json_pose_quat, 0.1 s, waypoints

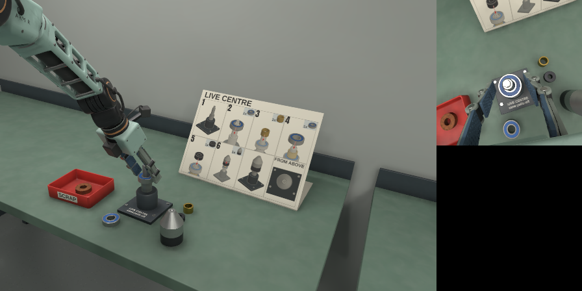R 605 178 118, 49 -5 -87, -8 -100 1, 60. Base. Camera -59 -362 582, 82 40 -41, 46 -89 5
{"arm": {"position": [0.605, 0.178, 0.118], "rotation": [0.015, 0.967, -0.036, 0.253], "gripper": 0.060}, "base": [0.000, 0.000, 0.000]}

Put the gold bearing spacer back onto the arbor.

{"arm": {"position": [0.605, 0.178, 0.119], "gripper": 0.061}, "base": [0.000, 0.001, 0.001]}
